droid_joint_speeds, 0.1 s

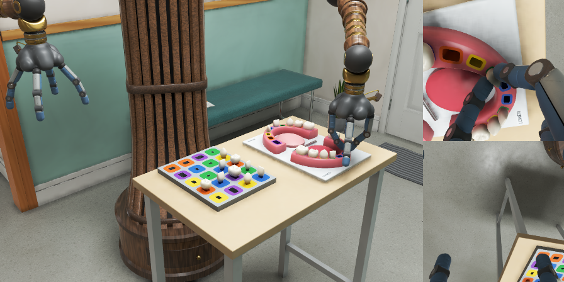R joints 74 77 -91 121 78 -96 -44, 556 -377 231, 0 0 -100, 0 100 0, 195, tips 0 -110 179, 109 0 179, 0 109 179, -109 0 179. L joints 68 79 -108 83 80 -71 -96, 664 545 61, 0 0 -100, 42 91 0, 7, tips 0 13 178, 115 0 177, 1 -13 178, -124 0 175. Torso joints 411. Base. Camera 1860 -44 689, -89 11 -43, 13 99 -2

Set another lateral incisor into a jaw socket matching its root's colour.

[0.01, 0.00, 0.00, 0.01, 0.00, 0.00, 0.00, 0.00, 0.000, 0.000, 0.000, 0.000, 0.000, 0.000, 0.000, 0.000, 0.000, 0.000, 0.000, 0.000, 0.03, 0.05, 0.04, 0.08, 0.02, -0.06, 0.03, 0.96, 0.000, 0.010, 0.002, 0.000, 0.000, 0.000, 0.000, 0.000, 0.000, 0.000, 0.000, 0.000, 0.000, 0.000, 0.000, 0.00]
